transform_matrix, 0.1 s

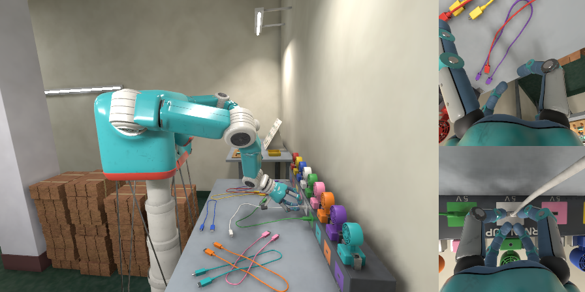R 576 -40 51, 84 -2 -54, 41 69 60, 20, tips 0 -21 121, 21 0 122, 0 13 118, -9 0 117. L 426 306 120, 0 0 -100, -99 -14 0, 26, tips 0 20 111, 96 0 108, 0 -20 111, -96 0 109. Base. Camera 318 -886 465, -6 98 -19, 100 5 -5
right matrix: -0.358 0.408 0.840 0.576 0.728 0.685 -0.023 -0.040 -0.585 0.603 -0.542 0.051; gripper: 0.020; thumb: 0.000 -0.021 0.121; index: 0.021 0.000 0.122; middle: 0.000 0.013 0.118; ring: -0.009 0.000 0.117
left matrix: 0.137 -0.991 -0.001 0.426 -0.991 -0.137 0.001 0.306 -0.001 0.001 -1.000 0.120; gripper: 0.026; thumb: 0.000 0.020 0.111; index: 0.096 0.000 0.108; middle: 0.000 -0.020 0.111; ring: -0.096 0.000 0.109
base: 0.000 0.000 0.000

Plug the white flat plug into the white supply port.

right matrix: -0.369 0.419 0.830 0.573 0.728 0.685 -0.023 -0.040 -0.578 0.596 -0.558 0.051; gripper: 0.035; thumb: 0.000 -0.025 0.123; index: 0.025 0.000 0.123; middle: 0.000 0.025 0.123; ring: -0.024 0.000 0.122
